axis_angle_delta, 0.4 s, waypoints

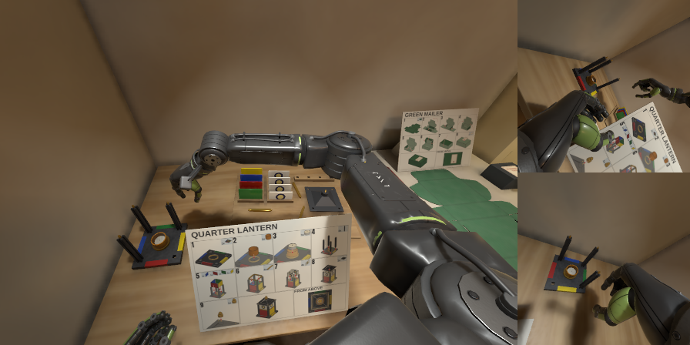R 544 -28 228, 2 3 -100, 71 71 3, 19, tips 15 23 124, 15 70 126, 7 44 74, -10 40 66, -21 39 59. L 272 100 152, 42 -90 8, -88 -39 26, 26, tips 15 -27 124, 21 -67 125, 4 -67 126, -12 -68 122, -27 -70 109. Base. Camera 96 -38 679, 67 -34 -66, -45 -89 0

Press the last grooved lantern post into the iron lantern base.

right position: 0.3 -14.5 0.2; rotation: -0.02 0.04 -1.00 16.4; thumb: 0.0 0.0 0.0; index: 0.0 0.0 0.0; middle: -0.1 0.0 -0.1; ring: 0.0 0.0 -0.1; little: 0.1 0.0 -0.1
left position: 0.0 0.0 0.0; gripper: 2.5; thumb: 0.0 0.0 0.0; index: 0.0 0.0 0.0; middle: 0.0 0.0 0.0; ring: 0.0 0.1 0.0; little: 0.0 0.0 0.0
base: 0.0 0.0 0.0
